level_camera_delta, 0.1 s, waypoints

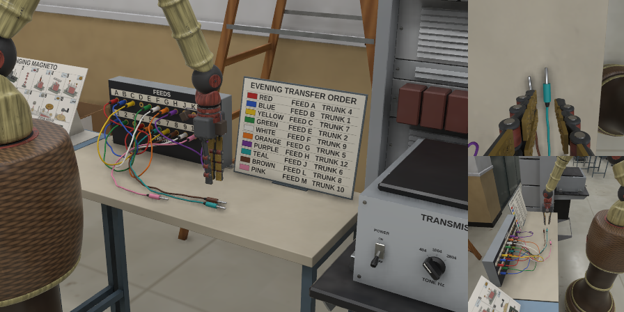R -66 703 1648, 3 100 -2, -48 0 -88, 23. Base. Camera 803, 0 36 93, 100 1 0

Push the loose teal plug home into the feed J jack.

R488557504500499500496 B500500500
